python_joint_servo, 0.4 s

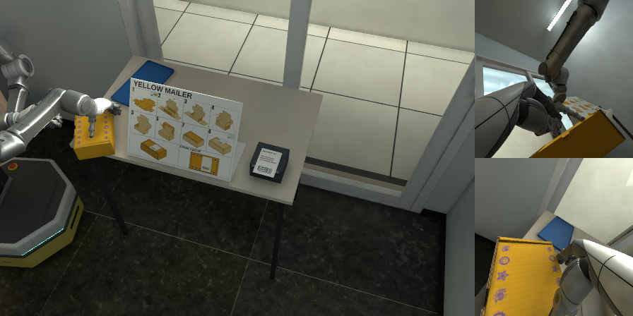R joints 61 37 -72 99 70 -48 6, 615 10 860, -9 0 -100, 38 92 -3, 104, tips 6 -29 124, 21 113 134, 6 112 135, -11 116 130. L joints 13 12 -76 95 -87 -84 95, 462 -40 892, 90 7 -42, -42 -3 -91, 0, tips 18 -46 135, 25 -57 135, 7 -55 135, -11 -55 131. Torso joints 750. Base. Camera 1226 -1086 2090, -5 61 -79, 100 7 -1
right.servo_j([1.064, 0.639, -1.265, 1.722, 1.219, -0.841, 0.110])
right.gripper.move(0.104)
right.move_thumb(0.006, -0.029, 0.124)
right.move_index(0.021, 0.113, 0.134)
right.move_middle(0.006, 0.112, 0.135)
right.move_ring(-0.011, 0.116, 0.130)
left.servo_j([0.232, 0.208, -1.325, 1.658, -1.522, -1.468, 1.659])
left.gripper.move(0.000)
left.move_thumb(0.018, -0.046, 0.135)
left.move_index(0.025, -0.057, 0.135)
left.move_middle(0.007, -0.055, 0.135)
left.move_ring(-0.011, -0.055, 0.131)
torso.move(0.750)
base.move(0.000, 0.000, 0.000)

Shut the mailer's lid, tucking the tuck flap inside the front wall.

right.servo_j([1.094, 0.606, -1.257, 1.612, 1.474, -0.835, -0.269])
right.move_thumb(0.006, -0.026, 0.126)
right.move_index(0.025, 0.109, 0.136)
right.move_middle(0.006, 0.112, 0.136)
right.move_ring(-0.011, 0.116, 0.129)
left.servo_j([0.233, 0.208, -1.324, 1.659, -1.520, -1.467, 1.658])
left.move_thumb(0.019, -0.051, 0.133)
left.move_index(0.025, -0.056, 0.135)
left.move_middle(0.007, -0.054, 0.135)
left.move_ring(-0.011, -0.056, 0.131)
